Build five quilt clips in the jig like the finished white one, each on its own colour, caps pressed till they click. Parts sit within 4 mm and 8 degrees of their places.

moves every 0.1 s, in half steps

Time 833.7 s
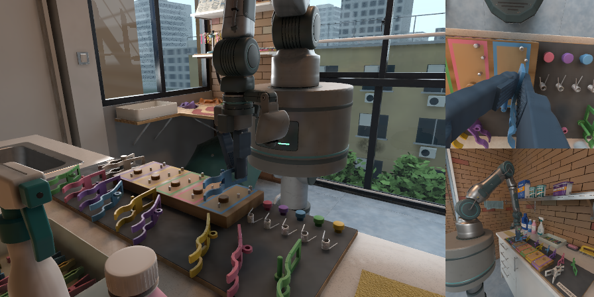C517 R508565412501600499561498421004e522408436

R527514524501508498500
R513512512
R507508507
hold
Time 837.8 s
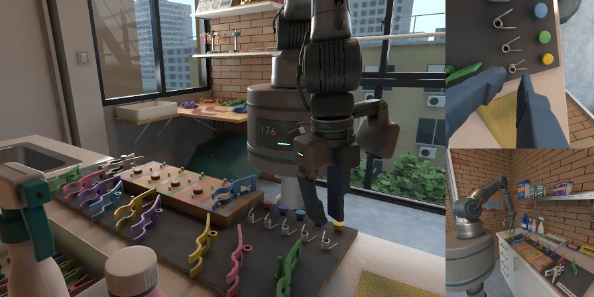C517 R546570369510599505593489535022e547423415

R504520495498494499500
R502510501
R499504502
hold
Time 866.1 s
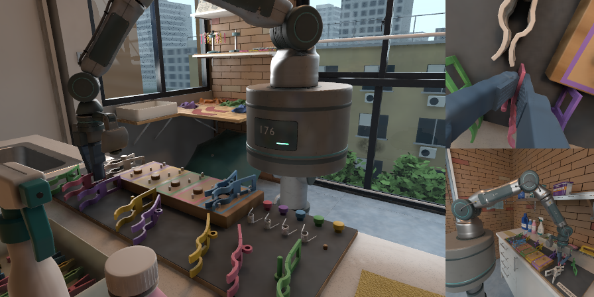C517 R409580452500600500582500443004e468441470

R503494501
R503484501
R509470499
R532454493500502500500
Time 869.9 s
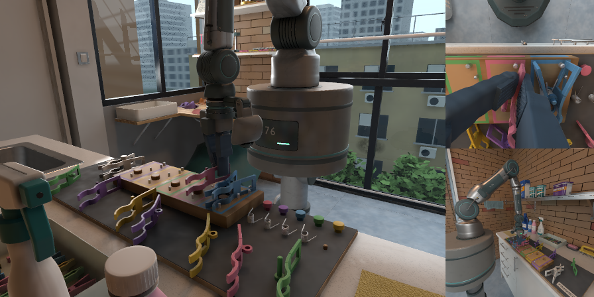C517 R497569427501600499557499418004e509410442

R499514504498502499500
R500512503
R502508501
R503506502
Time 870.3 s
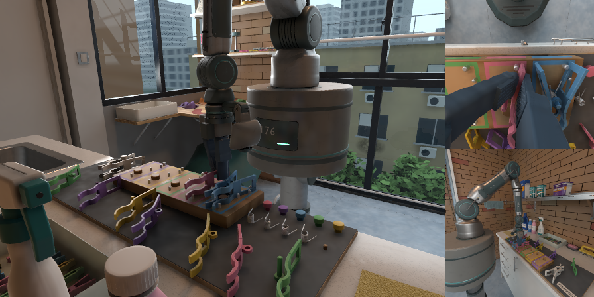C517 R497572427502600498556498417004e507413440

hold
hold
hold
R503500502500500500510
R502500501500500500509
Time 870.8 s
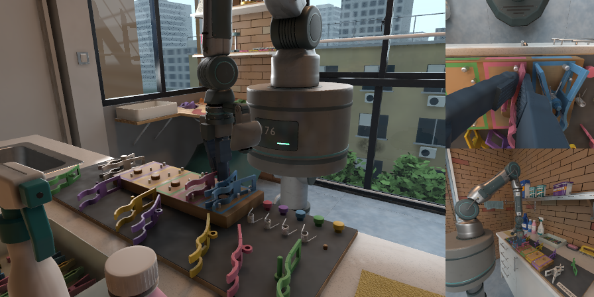C517 R497572427502600499556498417004e507413440

hold
hold
R503492502
R504482501
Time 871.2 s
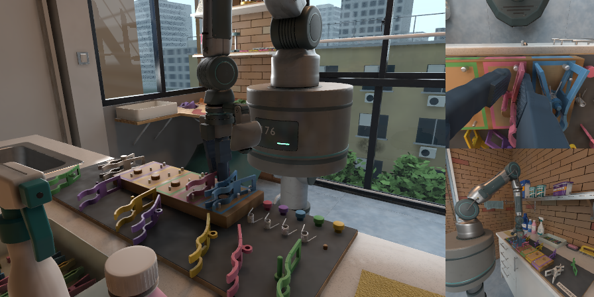C517 R497572427502600499556498417015e508413440

R503464502500500500507
R503446502
R509442494500496500500
R519454479500492500500
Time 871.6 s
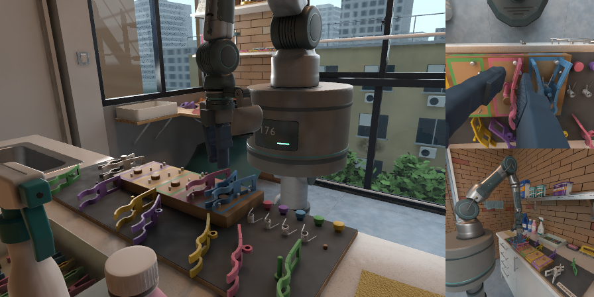C517 R498562426502600498557498418022e513405445

R534470458500480500500
R550480438498460499500
R563488425497446497500
R565494421496438496500
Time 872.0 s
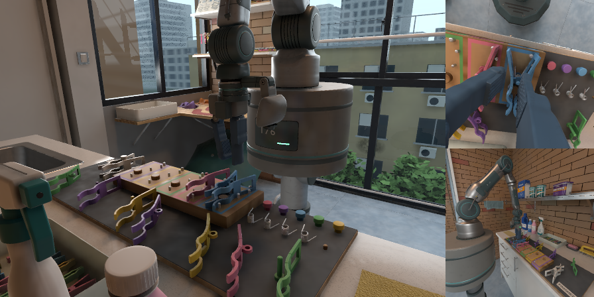C517 R507558414502600498576497435022e523403442

R567500421498436494500
R566504421498436494500
R566508421497436495500
R564512422498436494500
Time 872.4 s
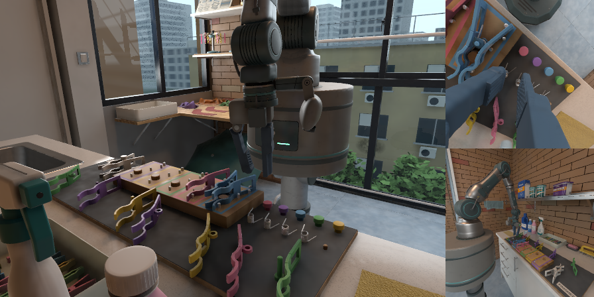C517 R521559397506600500597494477022e531407433

R563520424499438496500
R563526425498438496500
R557532433498442494500
R548536444499454494500
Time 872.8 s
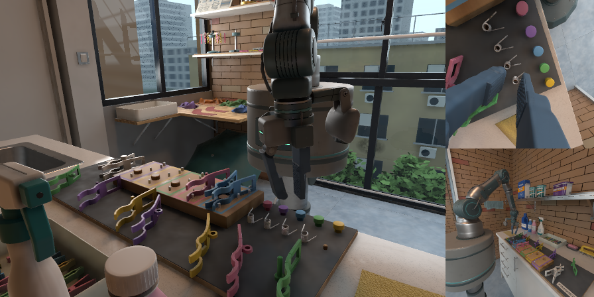C517 R534565381509600503597491522022e539416422

R534536461499468496500
R520530477498484499500
R507522492498494499500
R501514498
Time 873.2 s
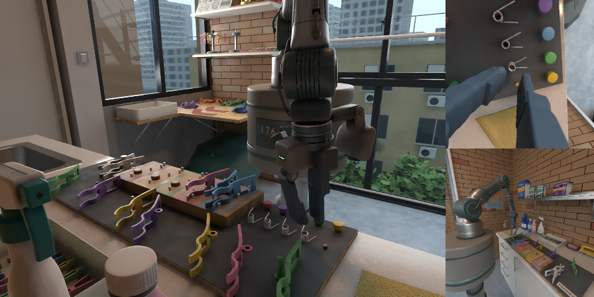C517 R539572374510599505592489537022e542423416

R499508502
hold
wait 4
R498496504
hold
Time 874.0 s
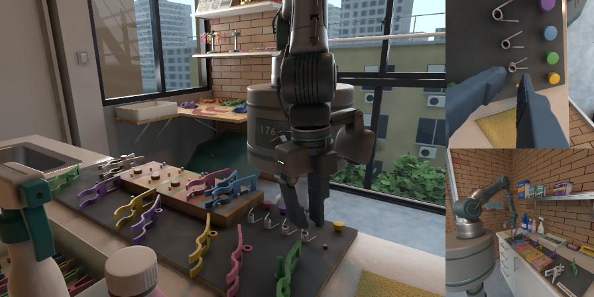C517 R539573374510599504592489537022e542424415

hold
R498498504
hold
R499500502
R499510502
R499520502
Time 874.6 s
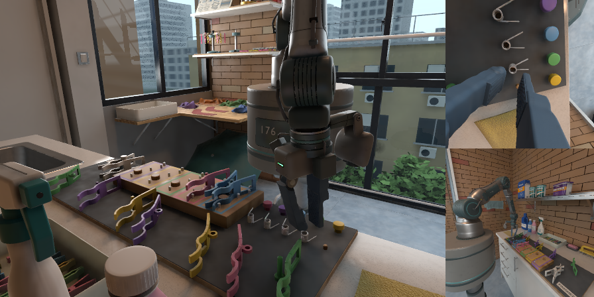C517 R539575374510599504592489537022e541425415

R499530502502500501500
R499532502
R497526501
R497516503
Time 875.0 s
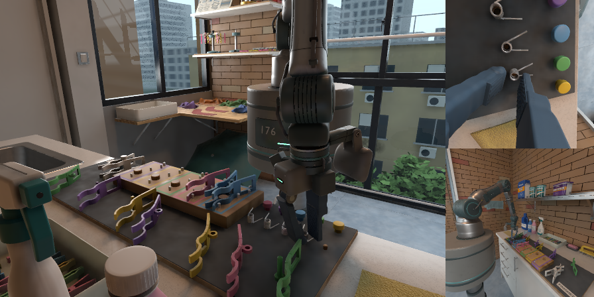C517 R538581374510599506592489537022e541430412

R497508503
R497504503
hold
R499498502
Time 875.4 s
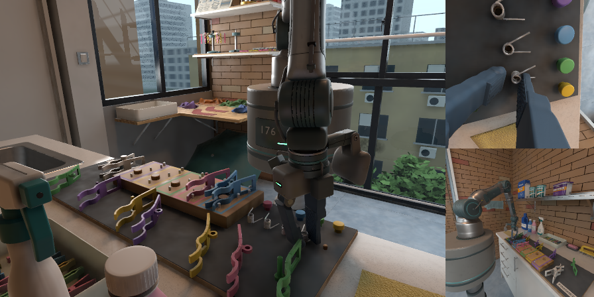C517 R538583374510599505592489537022e540432411

R501498503497500501487
hold
R499496502500500500500
R499496502
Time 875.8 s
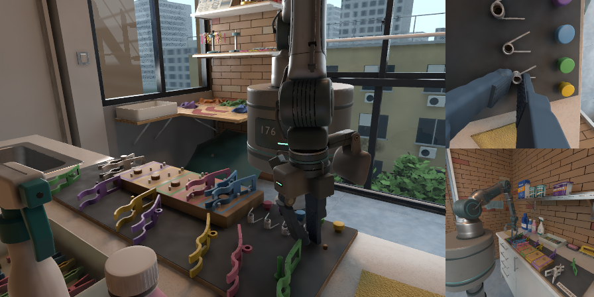C517 R538582374509599505592490537013e541431411

R498496504
R500486504500500500496
R500470504
R498448506
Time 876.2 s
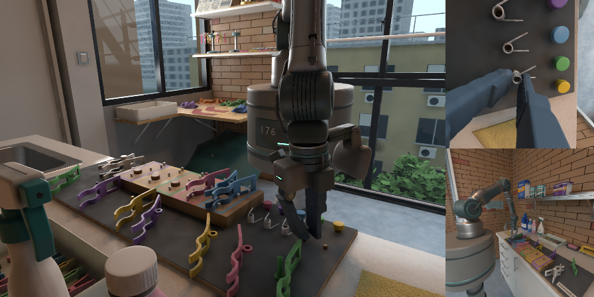C517 R538579374509599505592490537013e541429412

R488434513
R469432533
R450438553501502498500
R436450567
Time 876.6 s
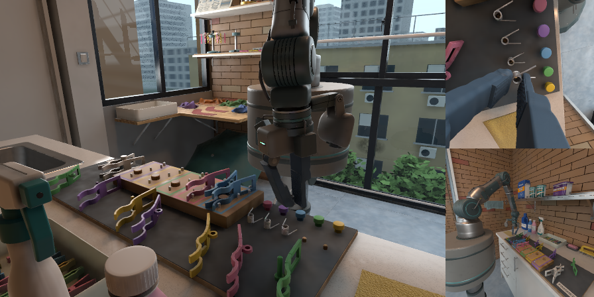C517 R530565381510599504592489536013e538418421

R428462572503502499500
R425472575503502499500
R424478578
R424484580502502501500
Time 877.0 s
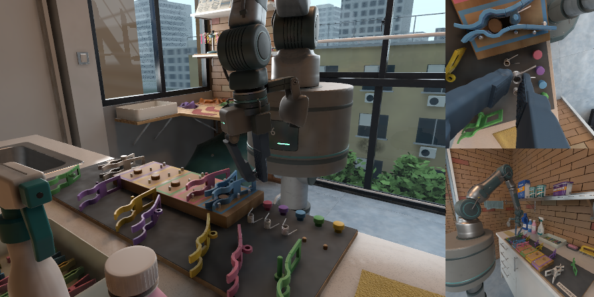C517 R515560397512599505593488535013e527410431

R424488580502504501500
R423494578
R424498578503502499500
R428504574503502499500
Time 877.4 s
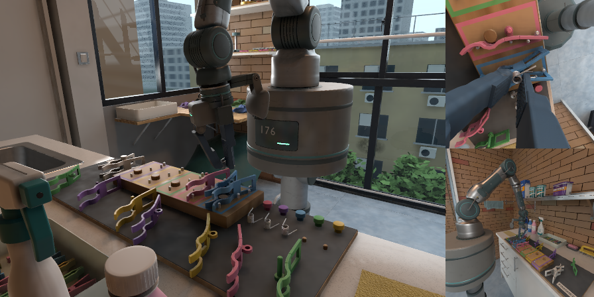C517 R499559414513599505593486533013e516407440

R436510564
R455514548
R472514530
R486512514
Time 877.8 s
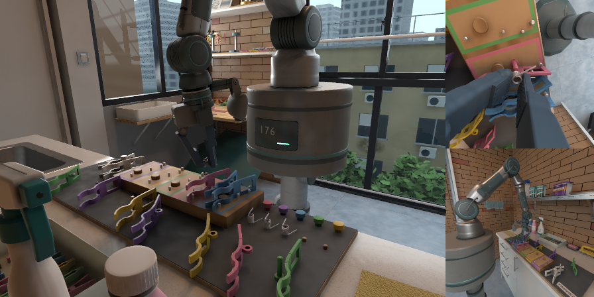C517 R490562422513599505593486533013e507409445

R496508505
R501504503
R501502503
hold
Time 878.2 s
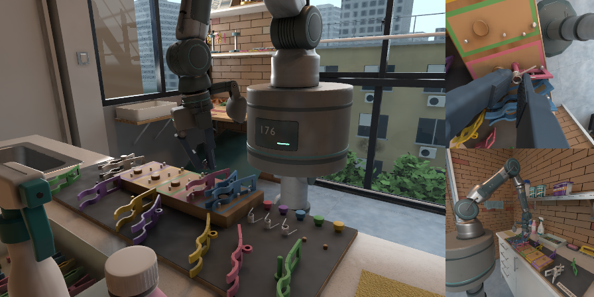C517 R489563423513599506593486533013e506410445

hold
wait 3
R504498499
hold
hold
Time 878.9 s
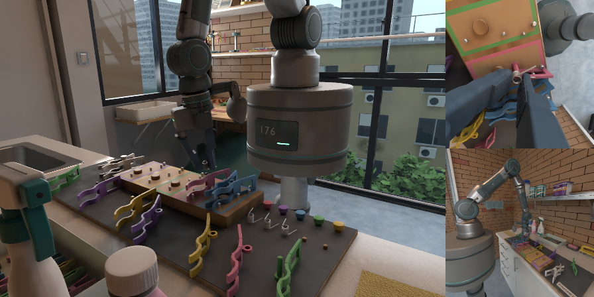C517 R490563422513599506594486533013e506410445

hold
R503504503497500501500
R505508504
R506510502497500501500
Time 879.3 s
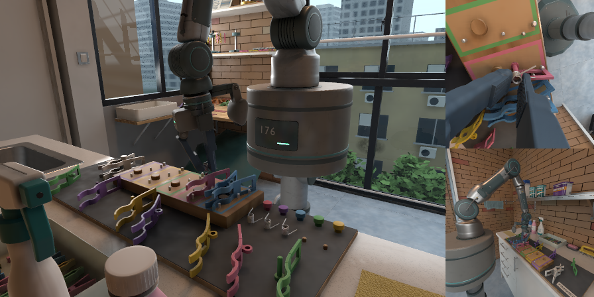C517 R490565423512599504594487533013e506411444

R506510502
R504508501
R502504501
hold
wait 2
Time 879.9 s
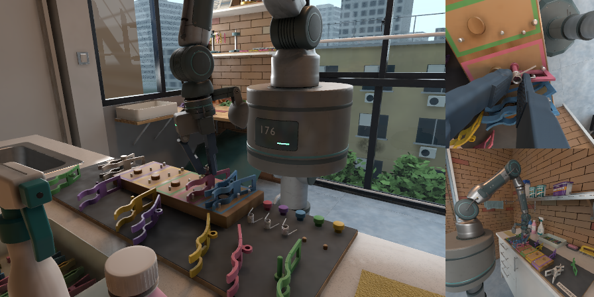C517 R490566423512599504594487533013e505412443

R501500503498500499510
R501500503498500499509
hold
hold
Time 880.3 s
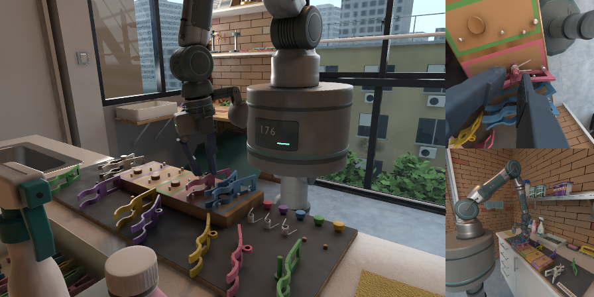C517 R490566423512599503593487533022e505412444

R502494501502500501493
R503482499
R508472484499502502500
R517470459499506504500
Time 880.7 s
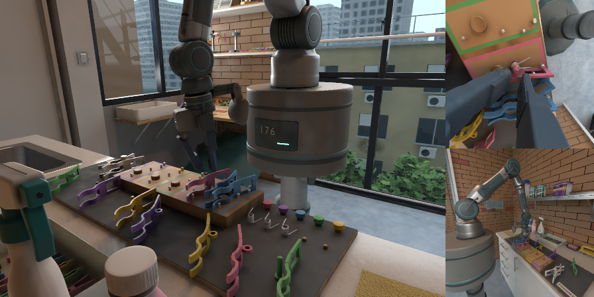C517 R491563421512599504594488532015e507410444

R526476433499512504500
R530484411498516506500
R532492401498520508500
R535498400498522508500
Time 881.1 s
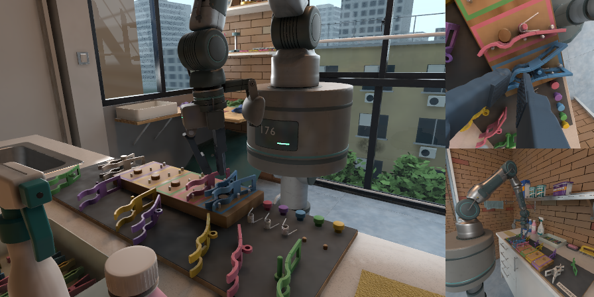C517 R496560404508600502597492522015e516410437

R535504399497522505500
R535512401497520506500
R532518408499520506500
R527524418499518506500
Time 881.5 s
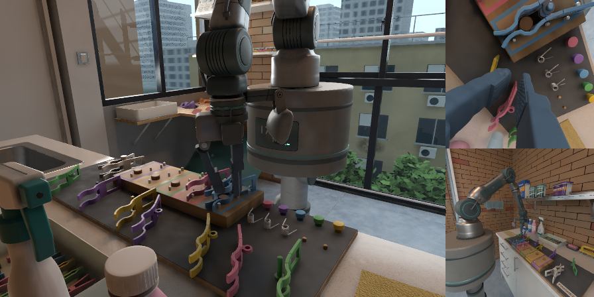C517 R503563382503600501600497506015e523416427

R520526439498512504500
R513526462498506502500
R506520482
R502512494
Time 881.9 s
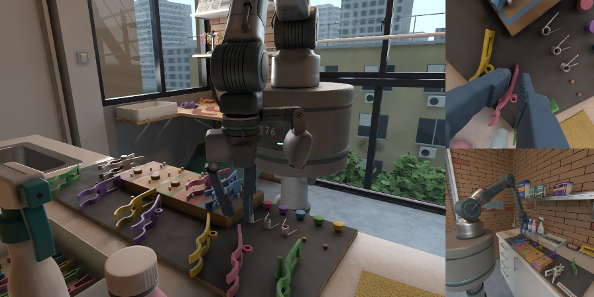C517 R506569372501600501600499501015e526424420

R500506502
R500502504498500500500
hold
hold
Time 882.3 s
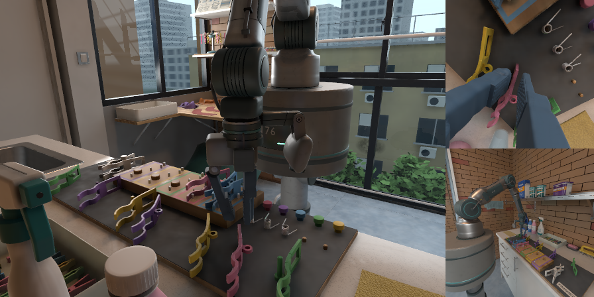C517 R506570372501600500600499500015e526424420

R498496502
hold
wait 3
R498498504
hold
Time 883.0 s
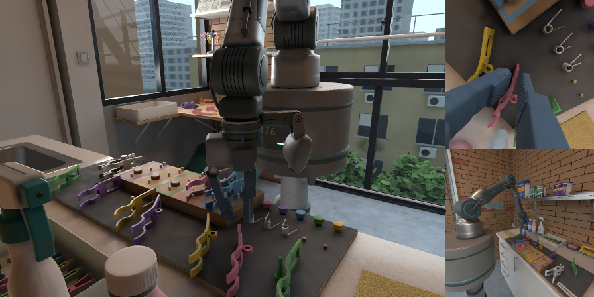C517 R506570372501600500600499501015e526424420

hold
R500496504
hold
R500498502
R500510504500500502500
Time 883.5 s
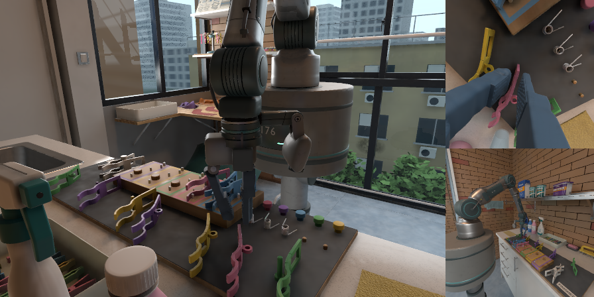C517 R506570372501600500600499501015e526424420

R500520504
R500530504
R498532502
R496526504
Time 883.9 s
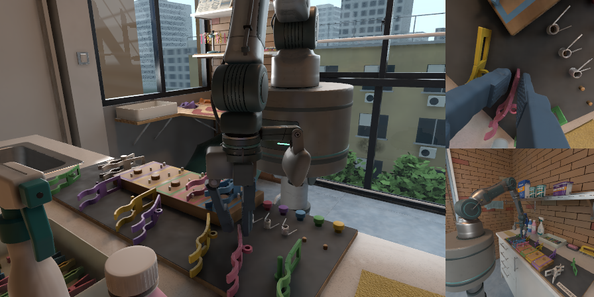C517 R506577373500600501600500501015e525429417

R496516502
R498508502
R500504502
hold
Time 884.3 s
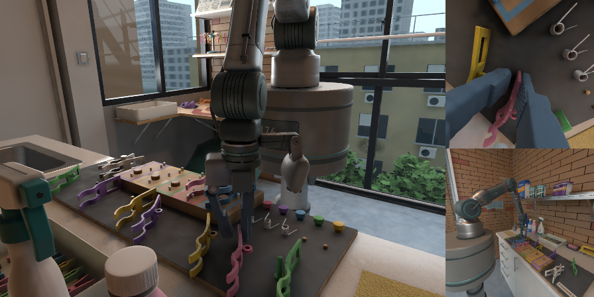C517 R505579373500600500600500501015e524431416

hold
R500498504500500500485
hold
hold
hold
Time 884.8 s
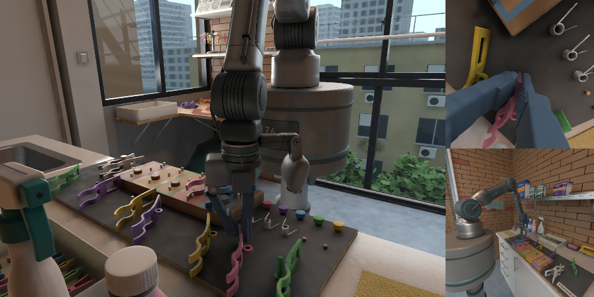C517 R505579373500600501600500501004e524431416

hold
hold
R500494502
R500484502
R500468506
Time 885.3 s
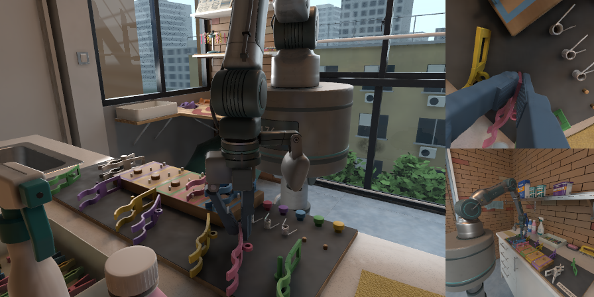C517 R505578373500600501600500501004e524430417

R496446524500504500500
R490430546500508500500
R482432572500512500500
R478442590500516498500
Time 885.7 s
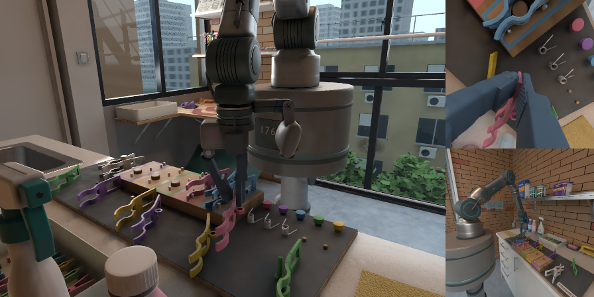C517 R503565384500600500600500494004e524418425

R474456603500520498500
R474466606502520498500
R474474610502518500500
R474480609502518500500
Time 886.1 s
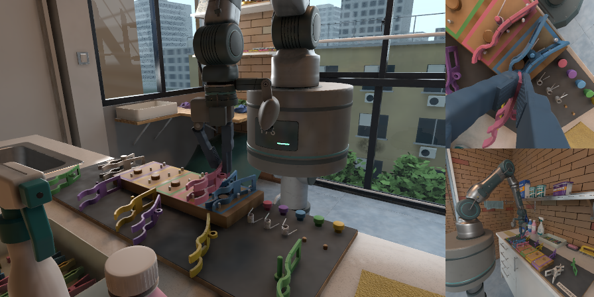C517 R497558406501600500598499480004e520407438

R476486612502520500500
R475492610502520500500
R475498604500516500500
R476506595500514500500
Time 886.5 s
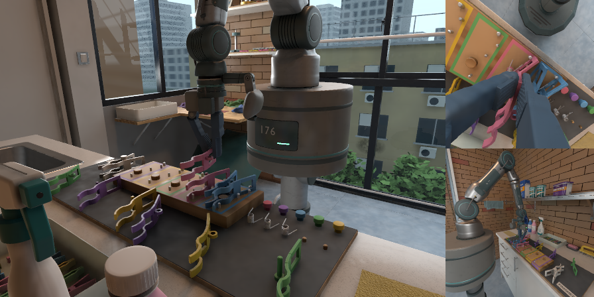C517 R492557428502600499594498467004e513402450

R483512571
R491514546502504499500
R498512522
R499508509
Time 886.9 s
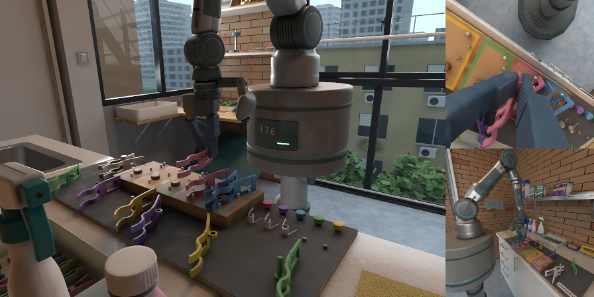C517 R490560437502600500593498464004e508403454

R501504504501500502500
hold
hold
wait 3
R502500499
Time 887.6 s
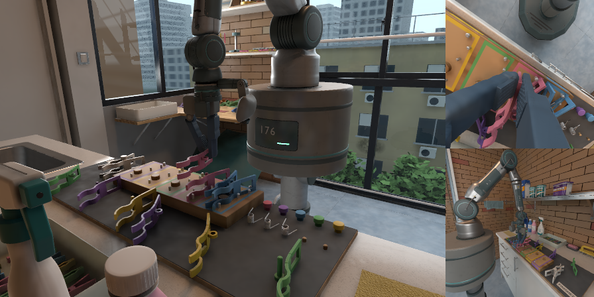C517 R490560437502600500593498464004e508403453

hold
hold
hold
R505506502
R505516502
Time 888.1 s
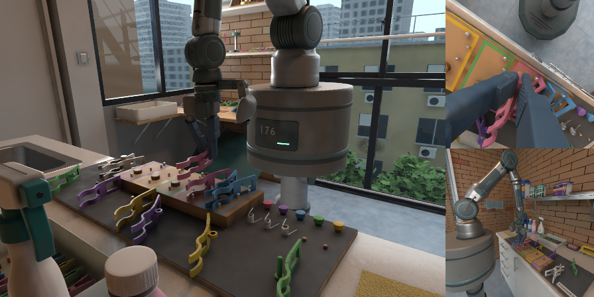C517 R490561437502600500593498464004e507404453

R504526500498498501500
R502528499
R503528501
R501526502
